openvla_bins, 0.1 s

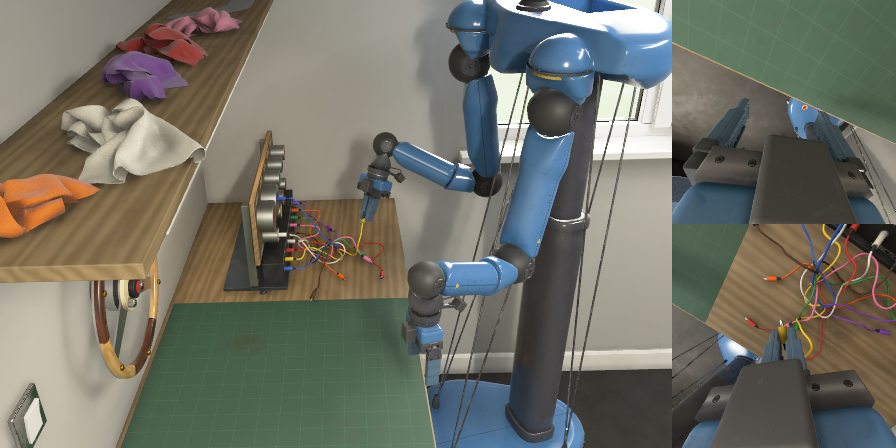R 93 -23 2016, -24 94 24, -67 -33 67, 11. L 191 308 1462, 3 88 48, -26 -46 85, 94. Base. Camera 1958, -3 -88 -48

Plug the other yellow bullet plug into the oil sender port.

111 120 136 128 143 137 0 128 128 128 128 128 128 255 128 128 128
